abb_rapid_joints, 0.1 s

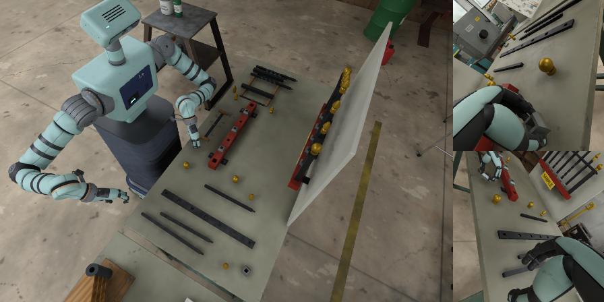R joints -22 61 43 127 121 -96 7, 301 -422 141, 0 0 -100, 82 58 0, 39, tips 12 13 105, 20 65 106, 6 65 105. L joints 42 28 -54 128 58 -109 82, 365 4 33, 0 0 -100, -84 55 0, 25, tips 13 -19 105, 20 -56 105, 5 -57 105. Torso joints 263. Base. Camera 798 -531 1015, -23 49 -84, 88 48 4
T_ROB_R: MoveAbsJ [-21.9,61.1,43.1,127.0,121.2,-96.1,7.3], vmax, fine, tool0;
T_ROB_R: g_MoveTo 39.1;
T_ROB_R: Set_thumb [12.4,13.2,104.6];
T_ROB_R: Set_index [20.2,64.8,105.6];
T_ROB_R: Set_middle [5.6,64.9,105.2];
T_ROB_L: MoveAbsJ [42.2,28.4,-54.1,127.8,57.8,-108.9,81.7], vmax, fine, tool0;
T_ROB_L: g_MoveTo 25.2;
T_ROB_L: Set_thumb [12.9,-18.8,104.6];
T_ROB_L: Set_index [19.8,-56.5,105.5];
T_ROB_L: Set_middle [5.4,-56.8,105.2];
Set_torso [262.6];
Set_base [0.0,0.0,0.0];

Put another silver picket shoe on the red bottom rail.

T_ROB_R: MoveAbsJ [-21.9,61.1,43.1,127.1,121.1,-96.1,7.3], vmax, fine, tool0;
T_ROB_R: g_MoveTo 38.9;
T_ROB_R: Set_thumb [12.2,13.2,104.6];
T_ROB_R: Set_middle [5.6,65.6,105.2];
T_ROB_L: MoveAbsJ [42.8,31.2,-49.8,131.0,63.5,-115.2,87.5], vmax, fine, tool0;
T_ROB_L: g_MoveTo 10.7;
T_ROB_L: Set_thumb [13.9,-32.7,101.0];
T_ROB_L: Set_index [18.8,-48.2,103.4];
T_ROB_L: Set_middle [5.1,-50.5,103.2];
Set_base [0.0,-0.1,0.0];
